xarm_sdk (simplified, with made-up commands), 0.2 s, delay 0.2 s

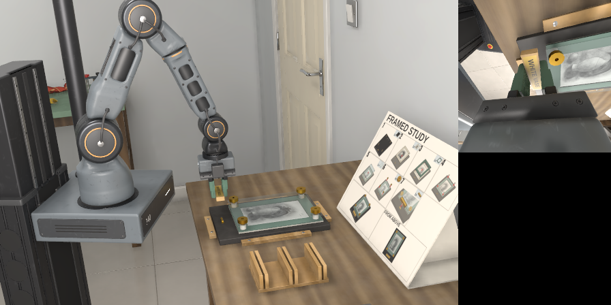R 324 135 77, 0 1 -100, 95 31 0, 21. Base. Camera 679 -1324 711, -20 92 -33, 98 19 -8
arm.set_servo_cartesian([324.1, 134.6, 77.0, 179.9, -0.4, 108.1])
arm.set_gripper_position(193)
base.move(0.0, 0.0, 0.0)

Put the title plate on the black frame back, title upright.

arm.set_servo_cartesian([341.3, 72.2, 56.6, 180.2, 0.0, 109.5])
arm.set_gripper_position(0)
base.move(-0.1, 0.0, 0.0)
